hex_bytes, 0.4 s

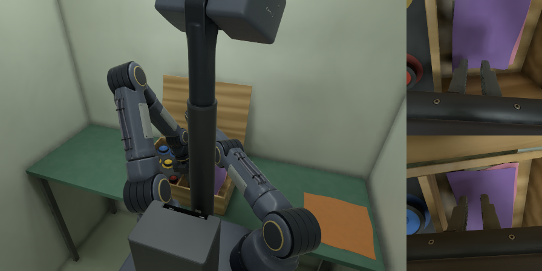R 21 768 1006, 26 96 -10, 91 -28 -32, 18. L -41 768 834, 26 96 -9, 91 -28 -32, 18. Base. Camera 846, 0 54 84, 100 0 0

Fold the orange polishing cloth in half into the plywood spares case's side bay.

7FF91E5A99A3802800D5B80693D59E9A380F808D5C800800800
